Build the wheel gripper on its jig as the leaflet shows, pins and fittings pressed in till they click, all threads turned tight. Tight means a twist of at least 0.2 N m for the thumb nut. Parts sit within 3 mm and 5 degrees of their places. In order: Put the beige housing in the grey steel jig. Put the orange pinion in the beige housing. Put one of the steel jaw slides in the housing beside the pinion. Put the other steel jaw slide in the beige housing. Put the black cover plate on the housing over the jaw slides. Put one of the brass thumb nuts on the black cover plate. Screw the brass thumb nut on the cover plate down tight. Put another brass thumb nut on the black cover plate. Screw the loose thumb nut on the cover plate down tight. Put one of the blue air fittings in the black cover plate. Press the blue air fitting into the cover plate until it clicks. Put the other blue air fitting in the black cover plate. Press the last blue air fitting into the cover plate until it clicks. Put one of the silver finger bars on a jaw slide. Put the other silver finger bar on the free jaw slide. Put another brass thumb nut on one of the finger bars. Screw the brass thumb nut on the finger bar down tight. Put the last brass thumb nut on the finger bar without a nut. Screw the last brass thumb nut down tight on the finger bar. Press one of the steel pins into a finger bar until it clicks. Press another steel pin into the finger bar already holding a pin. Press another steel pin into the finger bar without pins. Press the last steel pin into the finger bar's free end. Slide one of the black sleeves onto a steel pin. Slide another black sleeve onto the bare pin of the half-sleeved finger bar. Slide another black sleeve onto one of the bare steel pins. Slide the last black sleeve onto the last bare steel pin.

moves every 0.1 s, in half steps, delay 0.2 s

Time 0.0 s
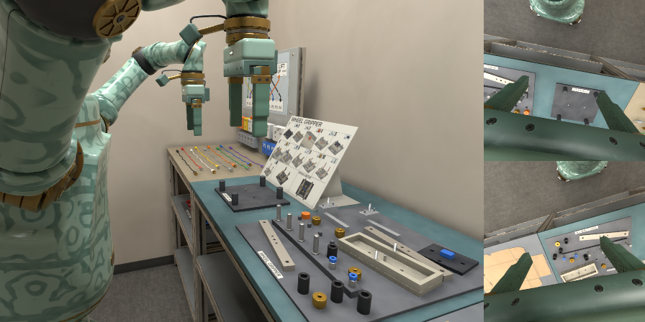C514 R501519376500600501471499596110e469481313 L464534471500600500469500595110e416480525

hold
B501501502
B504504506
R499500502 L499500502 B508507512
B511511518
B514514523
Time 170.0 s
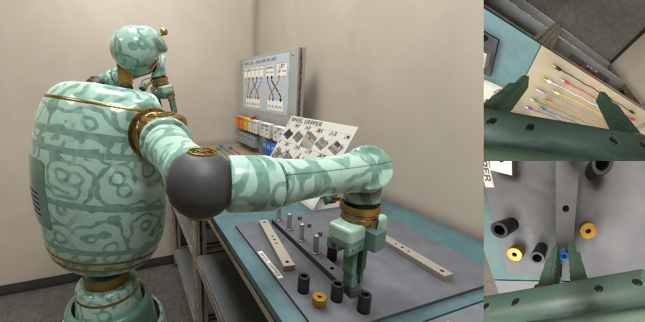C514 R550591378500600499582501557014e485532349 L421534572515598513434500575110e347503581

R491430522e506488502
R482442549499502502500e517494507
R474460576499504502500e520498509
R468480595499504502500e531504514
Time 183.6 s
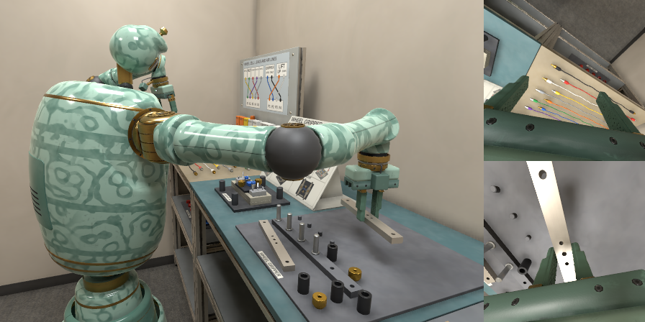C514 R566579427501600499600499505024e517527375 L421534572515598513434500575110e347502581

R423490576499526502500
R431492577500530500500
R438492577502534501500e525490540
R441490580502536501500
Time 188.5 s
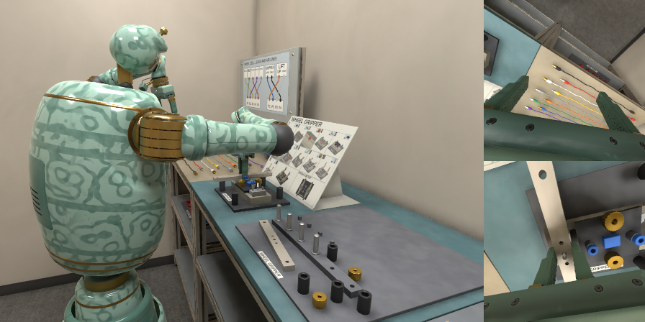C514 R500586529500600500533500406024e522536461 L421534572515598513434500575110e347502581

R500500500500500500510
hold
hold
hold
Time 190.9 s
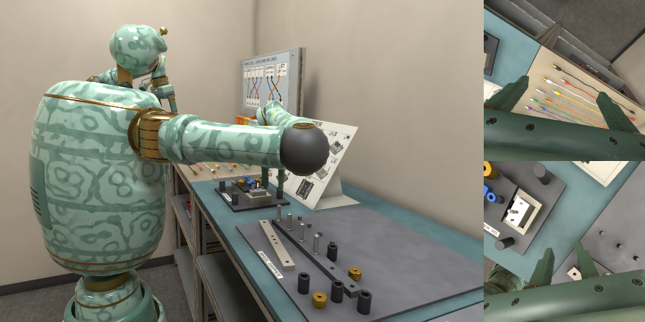C514 R523576465505598520595501468037e523528383 L421534572515598513434500575110e347502581

R510504409505472497500
R500504401505472497500
R490504400506470500500
R479504403506468502500
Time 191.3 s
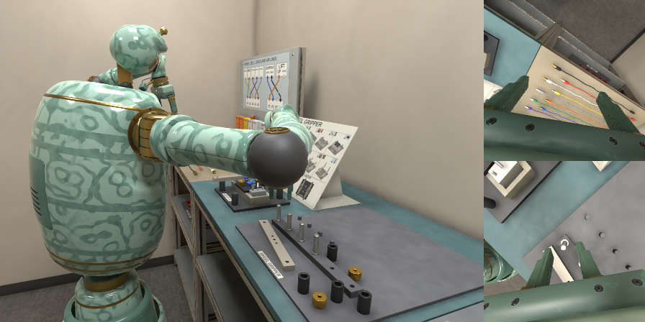C514 R525577446503597525599500490037e507527363 L421534572515598513434500575110e347502581

R472508411506468500500e396492439
R474526429506472500500e415498458
R480542450504480501500e443498475
R490548474500490500500e474498490
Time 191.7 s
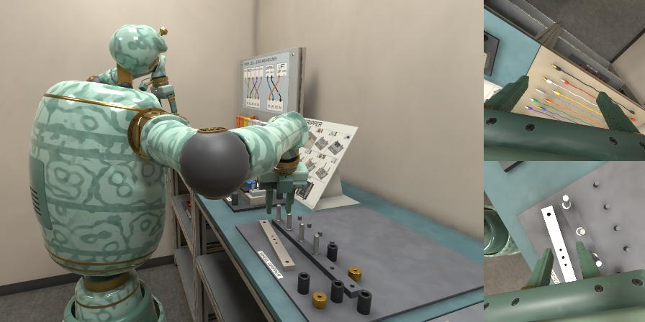C514 R520580428497595530599500512037e485526350 L421534572515598513434500575110e347502581

R495542490
R499524497
hold
R501500498500500500500
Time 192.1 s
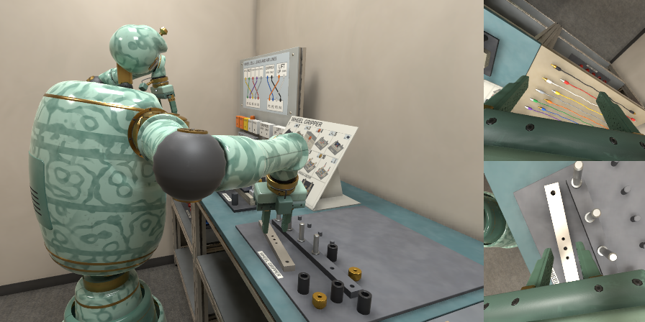C514 R519588424495595530599500517037e482526348 L421534572515598513434500575110e347502581

hold
hold
R500514500
R499528502
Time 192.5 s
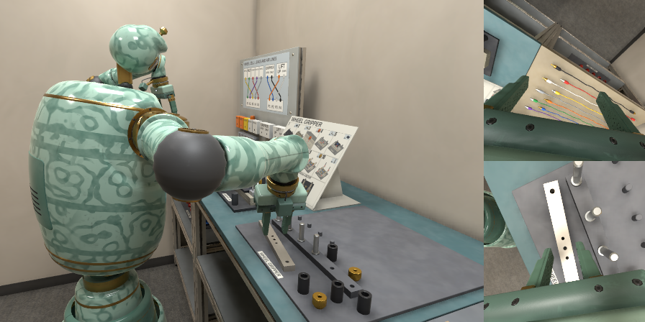C514 R519588424495595530599500517037e482526348 L421534572515598513434500575110e347502581

R500532500
R498528499
R498518499
hold
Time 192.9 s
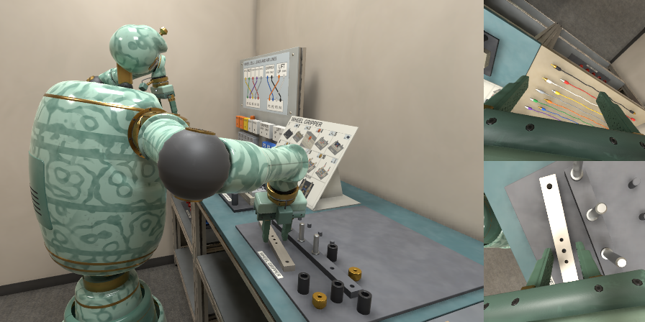C514 R519595424495595530599500517037e483526349 L421534572515598513434500575110e347502581

hold
R500498500500500500463
hold
hold
hold
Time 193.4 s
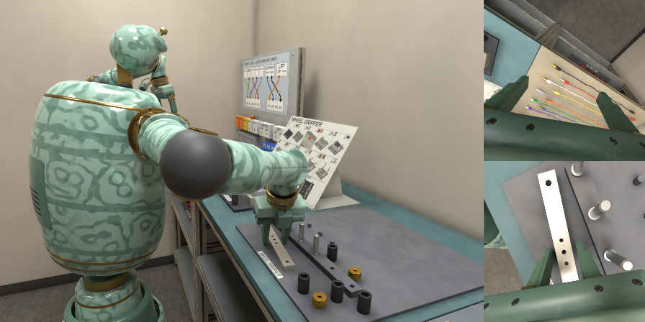C514 R519596424495595529599500517024e483526349 L421534572515598513434500575110e347502581

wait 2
R500478500
R500456500
R499436504e492502498
R501428509e502506501
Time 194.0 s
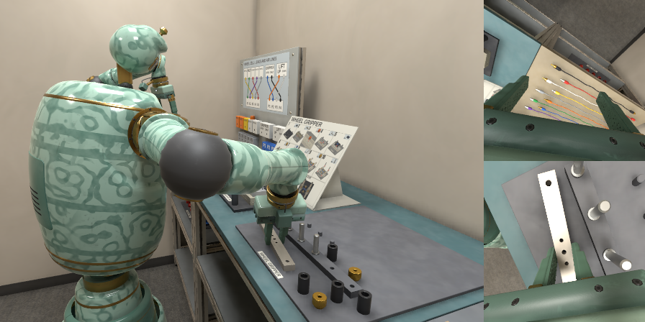C514 R519593424495595529599500517024e482525349 L422534572515598513434500575110e347502581

R508434520500506500500
R513446531500512500500
R518460543500522500500
R521472551502530501500
